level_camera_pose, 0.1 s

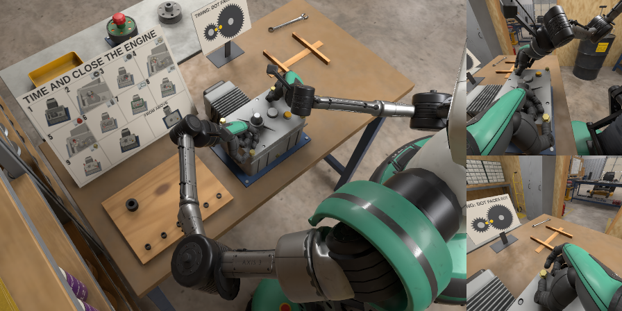R 120 925 756, -49 82 29, 51 0 86, 12, tips 17 28 106, 18 66 108, 6 44 74, -10 40 65, -22 39 59. L 54 925 541, 49 82 -29, -52 0 -85, 9, tips 18 -30 105, 18 -64 107, 7 -43 71, -10 -40 62, -21 -39 57. Base. Camera 1926, 0 87 50, 100 0 0
R530731439451582529551500586012t500500500i500500500m500500500r500500500l500500500 L513731385549582471448500415009t500500500i500500500m500500500r500500500l500500500 B500500500

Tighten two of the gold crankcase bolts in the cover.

R530731439451582528549500587012m500500501r500500501l500501500 L514732385550582471450500413009i499501500r500501500l500500501
